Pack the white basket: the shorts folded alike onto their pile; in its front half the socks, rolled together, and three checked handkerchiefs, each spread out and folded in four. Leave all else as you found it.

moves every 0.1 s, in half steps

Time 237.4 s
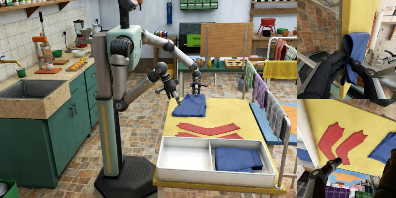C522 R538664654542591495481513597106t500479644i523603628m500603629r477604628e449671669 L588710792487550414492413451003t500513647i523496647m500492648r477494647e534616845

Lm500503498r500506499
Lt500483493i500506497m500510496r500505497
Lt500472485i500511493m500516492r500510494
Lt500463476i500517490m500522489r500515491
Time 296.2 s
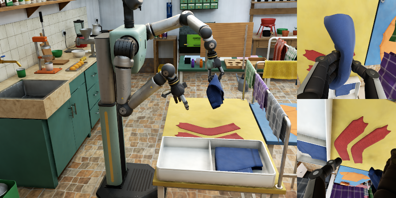C522 R547659625542591495482513597106t500479644i523603628m500603629r477604628e458667640 L603642687521598497597479485005t500512645i523491646m500489648r477491646e562552755

hold
hold
hold
Lr500502499
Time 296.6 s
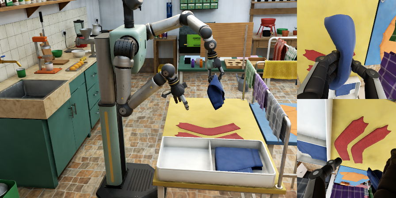C522 R547659625542591495482513598106t500479644i523603628m500603629r477604628e458667640 L603642687521598497597479485005t500512645i523491646m500489648r477491646e562552755

hold
hold
hold
Lr500502500
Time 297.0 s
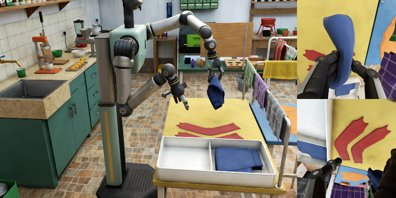C522 R547659625542591495482513598106t500479644i523603628m500603629r477604628e458667640 L603642687521598497597479485005t500512645i523491646m500489648r477491645e562552755

hold
hold
hold
hold
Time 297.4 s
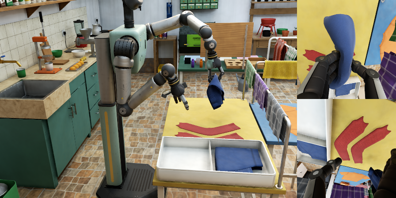C522 R547659625542591495482513597106t500479644i523603628m500603629r477604628e458667640 L603642687521598497597479485005t500512645i523491646m500489648r477491646e562552755

hold
hold
hold
Lt500494497m500507497
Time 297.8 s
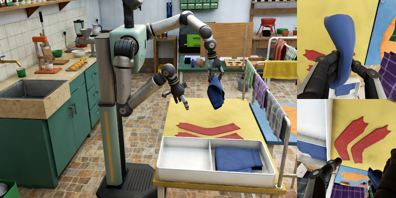C522 R547659625542591495482513597106t500479644i523603628m500603629r477604628e458667640 L603642687521598497597479485005t500512645i523491646m500489648r477491646e562552755

hold
Lt500494498
hold
Lt500493497
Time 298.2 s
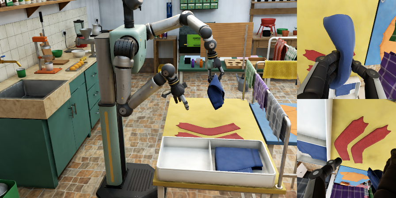C522 R547659625542591495482513597106t500479644i523603628m500603629r477604628e458667640 L603642687521598497597479485005t500512645i523491646m500489648r477491646e562552755

hold
Lt500493497
hold
hold
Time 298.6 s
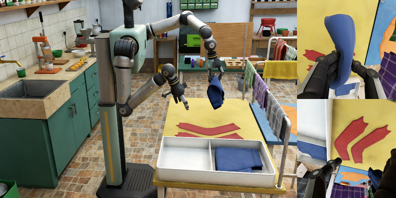C522 R547659625542591495482513597106t500479644i523603628m500603629r477604628e458667640 L603642687521598497597479485005t500512645i523491646m500489648r477491646e562552755

hold
hold
hold
hold
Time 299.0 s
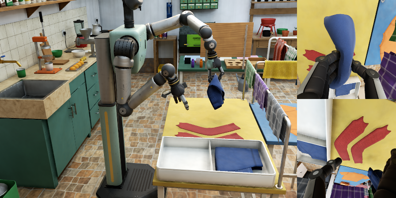C522 R547659625542591495482513597106t500479644i523603628m500603629r477604628e458667640 L603642687521598497597479485005t500512645i523491646m500489648r477491646e562552755

hold
hold
hold
hold
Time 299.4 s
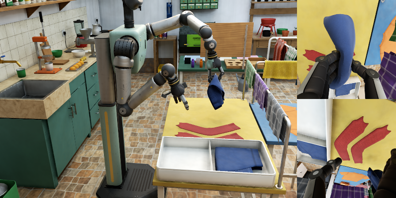C522 R547659625542591495482513597106t500479644i523603628m500603629r477604628e458667640 L603642687521598497597479485005t500512645i523491646m500489648r477491646e562552755

hold
hold
hold
hold
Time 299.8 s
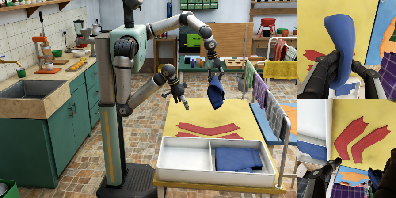C522 R547659625542591495482513597106t500479644i523603628m500603629r477604628e458667640 L603642687521598497597479485005t500512645i523491646m500489648r477491646e562552755

hold
hold
hold
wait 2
B500497500
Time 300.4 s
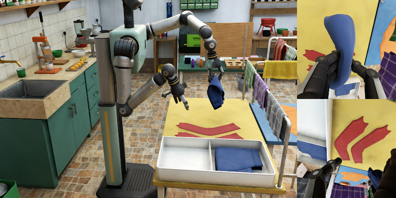C522 R547659625542591495482513597106t500479644i523603628m500603629r477604628e458667640 L603642687521598497597479485005t500512645i523491646m500489648r477491646e562552755

B500490500
B501482500
B501474500
B501467500
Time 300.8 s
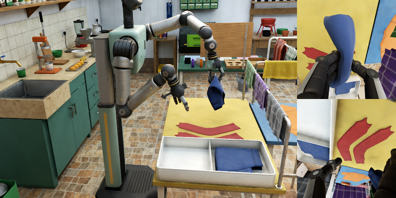C522 R546659618542591495482514597106t500479644i523603628m500603629r477604628e457667633 L602642681521598497597479485005t500512645i523491646m500489648r477491646e561552748

B501460499
B502454499
B502448500
B502445500
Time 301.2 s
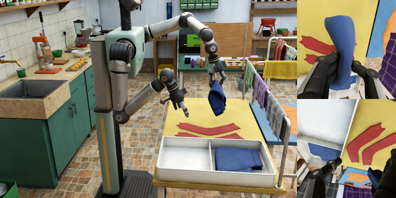C522 R544659598542591495482513597106t500479644i523603628m500603629r477604628e454667613 L600642660521598497597479485005t500512645i523491646m500489648r477491646e559552728

B502441499
L496496501 B503437499
B503434499
B503433499
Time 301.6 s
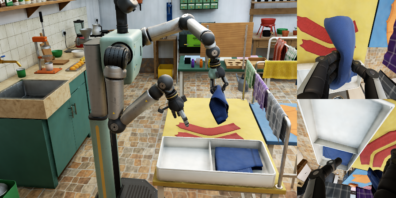C522 R540659570542591495483513598106t500479644i523603628m500603629r477604628e451667585 L596642632521598497596479485005t500512645i523491646m500489648r477491646e556552700

B502434499
B502433500
B502435500
B503437499
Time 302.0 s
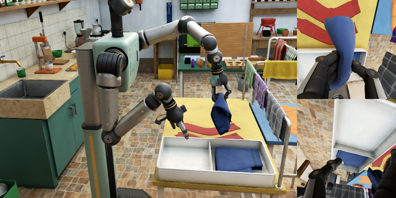C522 R536659540542591495483513598106t500479644i523603628m500603629r477604628e447667556 L592642602521598497596479484005t500512645i523491646m500489648r477491646e552552671

B503441499
B502444500
B502448500
B502454499
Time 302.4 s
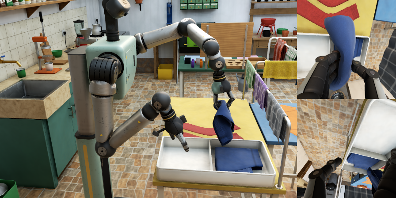C522 R534660518542591495483513598106t500479644i523603628m500603629r477604628e444667532 L590642580521598497596479484005t500512645i523491646m500489648r477491646e549552646

B501460499
B501467500
L498498507 B501474500
B501482500
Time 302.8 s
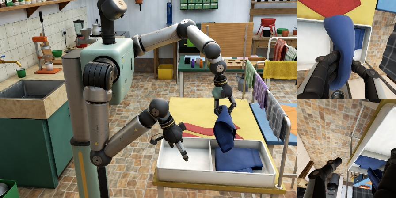C522 R531660500542591495483513598106t500479644i523603628m500603629r477604628e442667516 L587642561521598497596479484005t500512645i523491646m500489648r477491646e547552631

B500490500
hold
hold
hold
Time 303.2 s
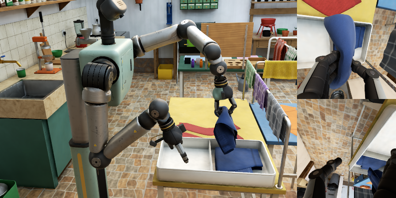C522 R531659498542591495483513598106t500479644i523603628m500603629r477604628e442667514 L587642560521598497596479484005t500512645i523491646m500489648r477491646e547552629

hold
R499500498
hold
hold
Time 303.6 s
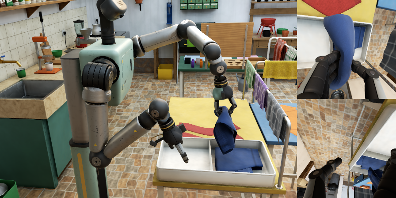C522 R531660498542591495483513598106t500479644i523603628m500603629r477604628e442667514 L587642559521598497596479484005t500512645i523491646m500489648r477491646e547552628

hold
hold
hold
hold
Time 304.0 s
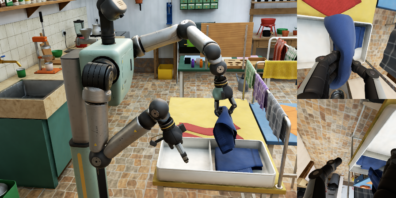C522 R531659498542591495483513598106t500479644i523603628m500603629r477604628e442667514 L587642560521598497596479484005t500512645i523491646m500489648r477491646e547552628

hold
hold
hold
hold
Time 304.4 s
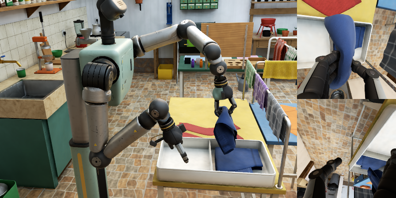C522 R531659498542591495483513598106t500479644i523603628m500603629r477604628e442667514 L587642559521598497596479484005t500512645i523491646m500489648r477491646e547552628

hold
hold
hold
hold
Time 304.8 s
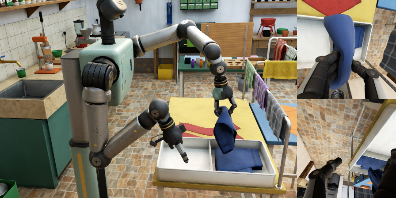C522 R531659498542591495483513598106t500479644i523603628m500603629r477604628e442667514 L587642559521598497596479484005t500512645i523491646m500489648r477491646e547552628

hold
hold
hold
hold
